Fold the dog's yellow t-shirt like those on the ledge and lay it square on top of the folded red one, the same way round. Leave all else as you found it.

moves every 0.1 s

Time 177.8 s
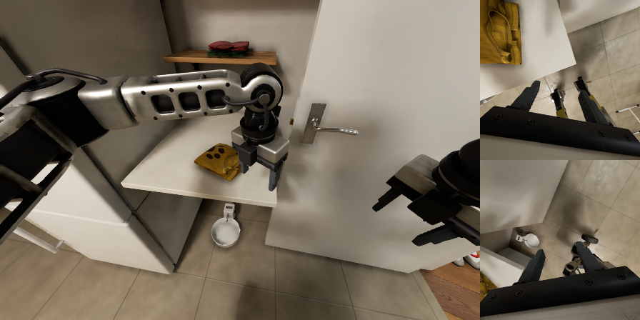C540 R574573289507599515548509413061e630527240 L511575319506600505575499434075e436526306

L490501517499488501500
L490501518500487500500
L489501518500486500500
L489501518499486500500
L489502519499486500500
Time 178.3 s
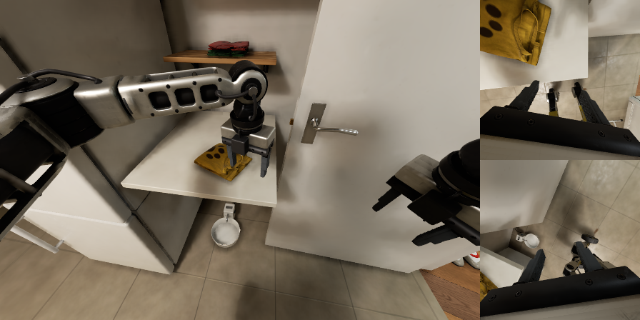C540 R574573289507599515548509413061e630527240 L505576329504600505589498455078e434526306

L488502519499485500503
L488502519499484501500
L489502519499484501500
L489503519499484500500
L488503519499483500500
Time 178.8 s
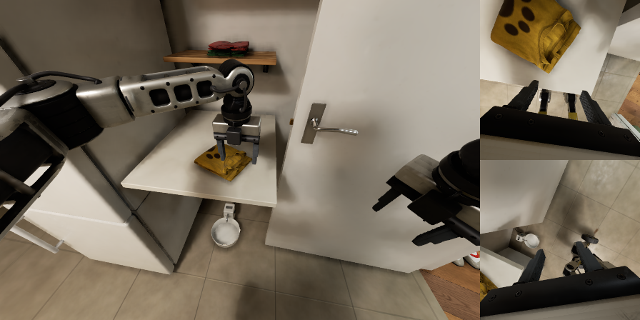C540 R574573289507599515548509413061e630527240 L499577340503600503599498484081e433527306

L489503518499483501500
L489504518499483501503
L489504518499482500500
L490504517499482500500
L490504516499482501500
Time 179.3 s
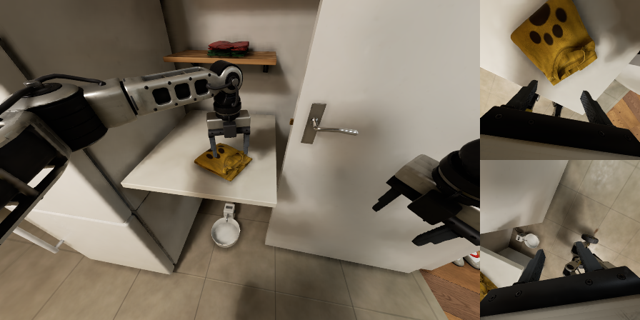C540 R574573289507599515548509413061e630527240 L492579350501600501598499518084e434528306

L490504516499482501500
L490504516499482500500
L491505515500483500500
L491506514500484500500
L491506515500485500500
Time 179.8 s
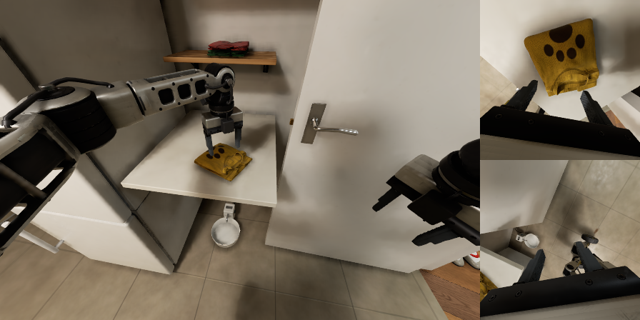C540 R574573289507599515548509413061e630527240 L487582358500600500587500550084e437529307

L491507515500485500500
L491508514500485500500
L492509513500485500500
L492509511500486500500
L494509509501486500500
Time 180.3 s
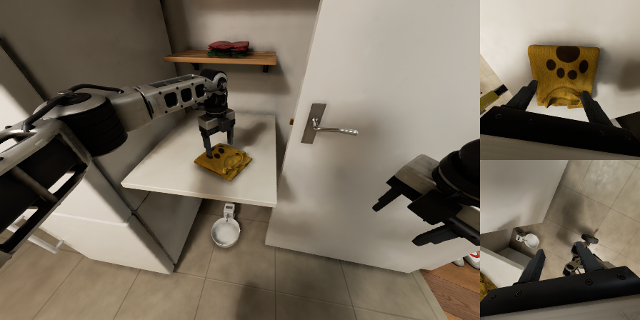C540 R574573289507599515548509413061e630527240 L482586366500600499569500572084e440532307

L496509508501487500500
L497509505500489501500
L498509503500492501500
L499509502500495500500
L499508501
